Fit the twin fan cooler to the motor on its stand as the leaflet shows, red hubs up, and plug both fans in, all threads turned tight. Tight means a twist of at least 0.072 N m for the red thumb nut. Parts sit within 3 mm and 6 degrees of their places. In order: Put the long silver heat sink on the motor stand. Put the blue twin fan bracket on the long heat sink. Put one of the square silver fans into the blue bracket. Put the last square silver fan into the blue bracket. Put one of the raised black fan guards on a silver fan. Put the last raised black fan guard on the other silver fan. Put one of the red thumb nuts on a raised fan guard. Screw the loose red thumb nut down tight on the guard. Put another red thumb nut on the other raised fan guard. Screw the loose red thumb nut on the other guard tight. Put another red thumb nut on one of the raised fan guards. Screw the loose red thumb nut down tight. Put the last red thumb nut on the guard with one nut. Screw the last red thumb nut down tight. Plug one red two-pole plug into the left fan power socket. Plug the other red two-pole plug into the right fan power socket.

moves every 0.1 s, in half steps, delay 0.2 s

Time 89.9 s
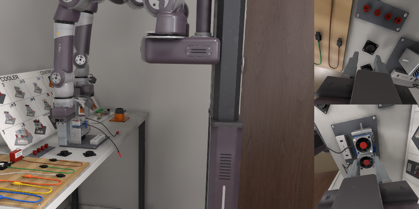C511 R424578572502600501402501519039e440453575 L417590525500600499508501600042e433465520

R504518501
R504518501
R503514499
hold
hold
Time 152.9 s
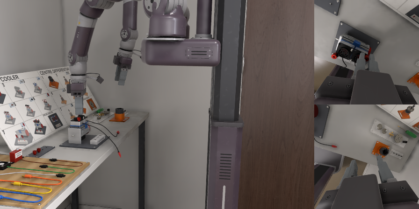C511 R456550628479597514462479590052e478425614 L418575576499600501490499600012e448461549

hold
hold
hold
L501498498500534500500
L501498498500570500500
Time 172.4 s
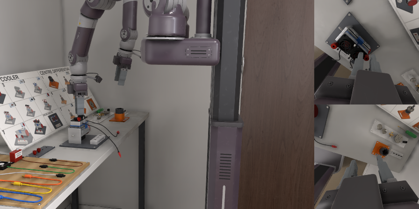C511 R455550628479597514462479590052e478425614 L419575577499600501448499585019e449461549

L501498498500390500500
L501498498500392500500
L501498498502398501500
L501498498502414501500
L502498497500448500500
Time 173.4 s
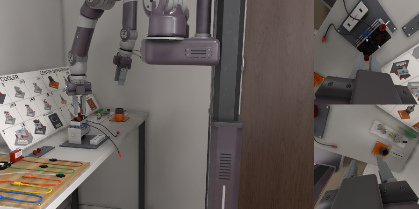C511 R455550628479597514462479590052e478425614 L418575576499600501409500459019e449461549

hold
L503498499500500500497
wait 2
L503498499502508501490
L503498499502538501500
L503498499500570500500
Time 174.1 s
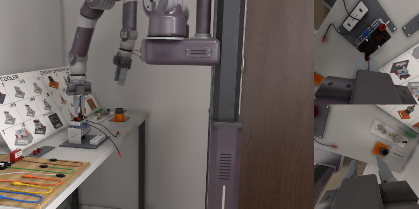C511 R455550628479597514462479590052e478425614 L418575576500600500409500459012e449461549

L503498499500594500500
L504498498500606500500
L503498499500610500500
L503498499500610500500
L504498498502610501500
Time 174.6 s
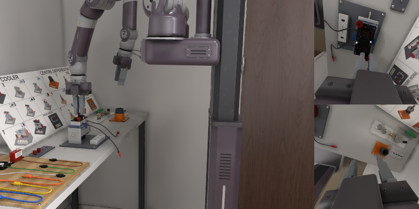C511 R455550628479597514462479590052e478425614 L418575576499600501403499524012e449461549

L504498498502610501500
L504498498500610500500
L504498498500610500500
L504498498500612500500
L504498498500612500500
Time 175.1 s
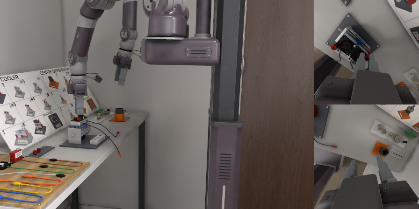C511 R455550628479597514462479590052e478425614 L418575576499600501469499595012e449461549

L504498498500612500500
L504498498500612500500
L504498498500612500500
L504498498500610500500
L504498498500608500500
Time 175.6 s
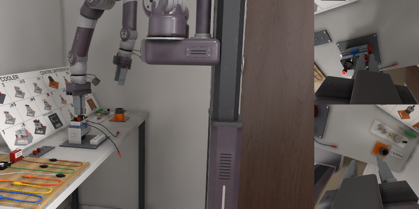C511 R455550628479597514462479590052e478425614 L418575576499600501566500575012e449461549

L504498498500610500500
L504498498500610500500
L504498498500610500500
L504498498500612500500
L504498498500606500500
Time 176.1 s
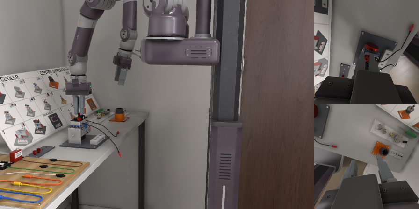C511 R455550628479597514462479590052e478425614 L418575576499600501598501483012e449461549

L504498498500580500500
L502498497500556500500
L501498498500474500500
hold
hold
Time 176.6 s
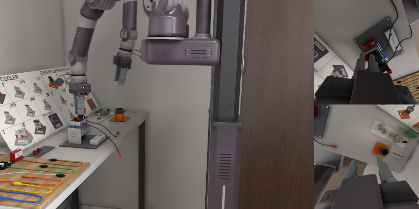C511 R455550628479597514462479590052e478425614 L419575577500600501555501417012e449462549

hold
hold
L502498497502534501500
L502498497502564501500
L501498498500550500500
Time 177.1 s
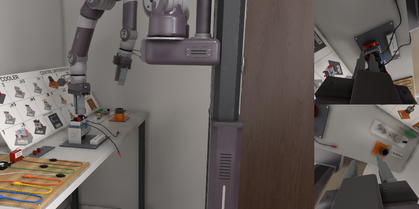C511 R455550628479597514462479590052e478425614 L419575577500600501569501427012e449462549

hold
L501498498500504500500
hold
hold
L501498498500502500510
L501498498500502500507
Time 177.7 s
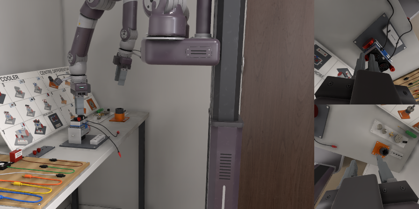C511 R456550628479597514462479590052e478425614 L419575577500600501545501411012e449462548

hold
hold
L502494497502498501500
L500478493502496504500
L494462487506492506500
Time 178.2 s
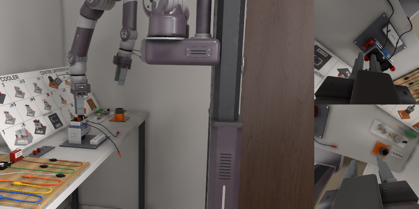C511 R455550628479597514462479590052e478425614 L418575577500600501545501411019e449462548

L485468476509482508503
L477486461510474511504
L472496455511470512500
L470498454511468512500
L473498454511468512500
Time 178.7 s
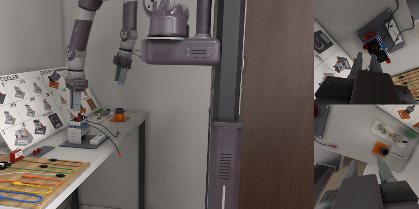C511 R456550628479597514462479590052e478425614 L415570570492599507558511419023e448454544

L475498455514468512503
L472498455513468513500
L470498454511468512500
L471498453514468512500
L471498450512468510500
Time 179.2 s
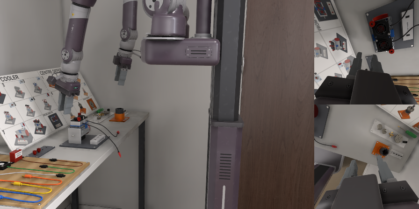C511 R456550628479597514462479590052e478425614 L406570559477596514577527442026e445452535

L473500446508468503500
L472504448504466493500
L477512451500466486500
L482520455498468482500
L484528456498470482500
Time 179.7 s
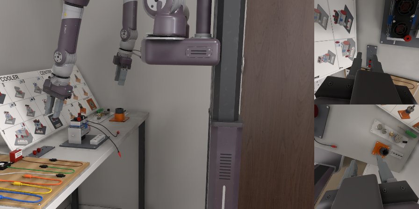C511 R456550628479597514462479590052e478425614 L399570546471595513590531471026e441452527

L485532457498470482500
L486538460498470482500
L488542463496470481500
L489544466496470481500
L489542469497472483500
